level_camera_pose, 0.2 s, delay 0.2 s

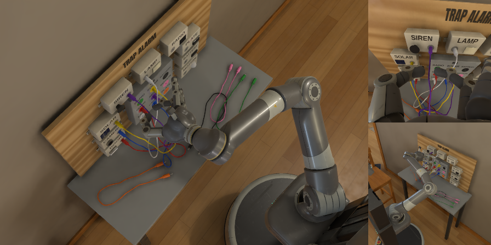R -79 1138 510, -71 40 57, 62 0 78, 19, tips 0 -22 158, 30 125 157, 0 20 160, -30 125 157. Base. Camera 1490, 2 92 38, 100 -3 0
R480785377429540557562500578019t500500500i500500500m500500500r500500500 B500500500

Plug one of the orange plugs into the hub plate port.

R494780355437557553563498578018t500501500r500501500
